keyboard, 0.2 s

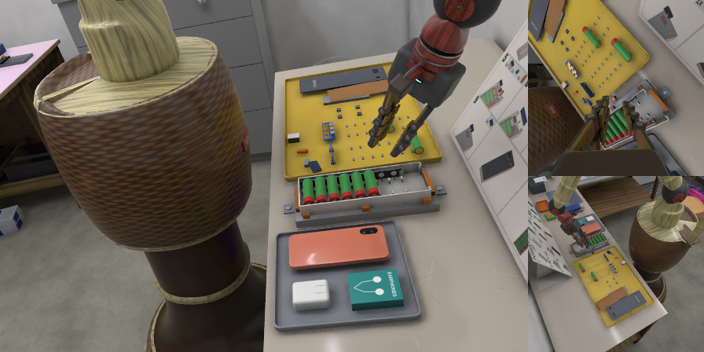R 131 462 694, -33 90 28, 66 43 -62, 27. Camera 1314, -11 58 81, 98 19 0

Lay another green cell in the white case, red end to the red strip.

> d10 w13 k3 e20 l2
